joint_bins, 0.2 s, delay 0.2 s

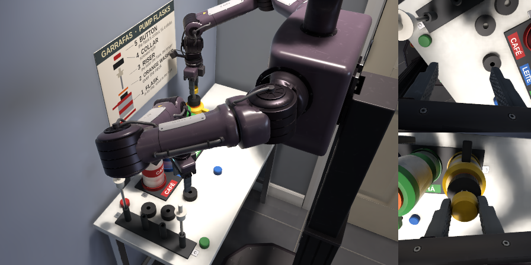R joints 88 43 -113 77 -66 4 116, 540 -294 246, 0 0 -100, 16 -99 0, 34. L joints 82 43 -112 119 -69 -19 -140, 342 151 234, 0 0 -100, 83 -56 0, 69. Torso joints 941. Base. Camera -57 784 1111, 35 -66 -67, -88 -47 0

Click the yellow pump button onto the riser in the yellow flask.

128 128 128 128 128 128 128 0 128 128 128 128 128 128 128 160 128 128 128 128
